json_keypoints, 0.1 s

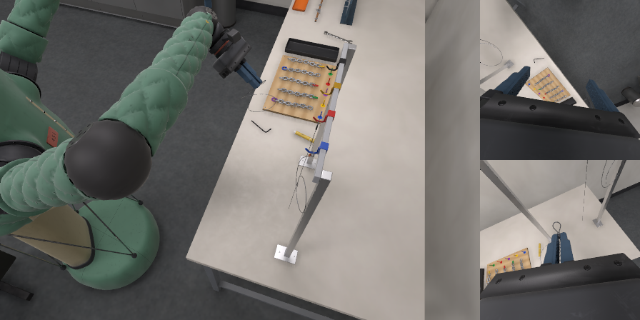R 777 -242 472, 49 -63 -61, -80 -60 -3, 4. L 740 86 565, 0 0 -100, 0 100 0, 110. Camera 481 -811 1079, 21 49 -85, 92 -40 0
{"right": {"points": [718.3, -167.0, 545.0, 787.0, -234.7, 472.6, 767.5, -249.4, 471.9]}, "left": {"points": [740.2, 85.8, 685.2, 739.9, 151.0, 565.3, 740.1, 21.0, 565.1]}}

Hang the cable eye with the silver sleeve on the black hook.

{"right": {"points": [734.8, -172.8, 572.1, 816.8, -236.2, 510.8, 802.9, -250.6, 510.4]}, "left": {"points": [740.5, 86.6, 684.8, 740.2, 151.8, 564.9, 740.2, 21.8, 564.7]}}
